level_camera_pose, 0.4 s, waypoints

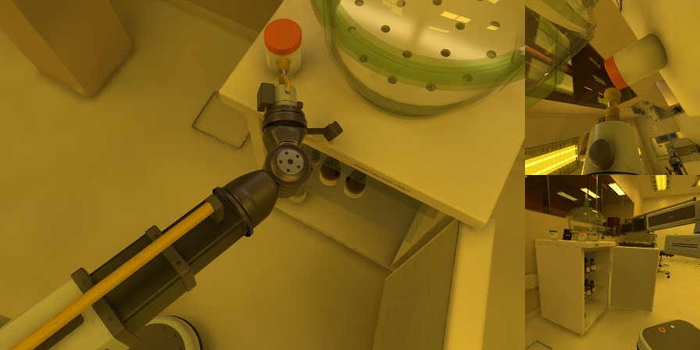R -13 608 441, 0 0 100, -31 95 0, 0. Camera 1527, -7 93 37, 100 8 0
R497652360500500600469595500000

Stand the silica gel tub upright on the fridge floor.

R497661366500500600470595500000
